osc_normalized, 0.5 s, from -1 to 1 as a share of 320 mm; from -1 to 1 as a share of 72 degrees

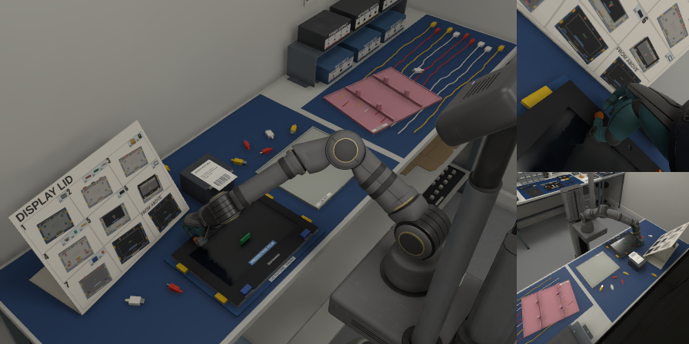R 552 271 28, 0 0 -100, 100 -1 0, 9, tips 14 24 90, 15 54 92, 6 37 59. Base. Camera -203 887 1169, 48 -55 -68, -76 -65 0

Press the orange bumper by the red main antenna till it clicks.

[0.000, -0.002, 0.021, 0.000, 0.000, 0.000, 0.95, 0.001, 0.017, 0.000, 0.004, -0.016, 0.000, 0.000, -0.001, 0.003, 0.000, 0.000, 0.000]
